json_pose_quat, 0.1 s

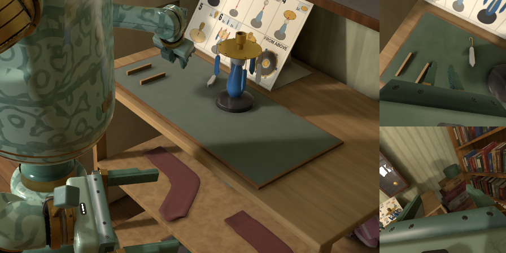R 359 -391 1085, 87 49 -7, 46 -85 -25, 110. L 176 542 811, 3 55 -84, 93 -31 -18, 27. Base. Camera 513 -1008 1656, -15 81 -56, 98 21 4
{"right": {"position": [0.359, -0.391, 1.085], "rotation": [0.255, -0.725, -0.097, -0.633], "gripper": 0.110}, "left": {"position": [0.176, 0.542, 0.811], "rotation": [0.229, -0.790, -0.541, -0.173], "gripper": 0.027}, "base": [0.000, 0.000, 0.000]}

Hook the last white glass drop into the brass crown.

{"left": {"position": [0.200, 0.562, 0.818], "rotation": [0.132, -0.795, -0.584, -0.095]}}
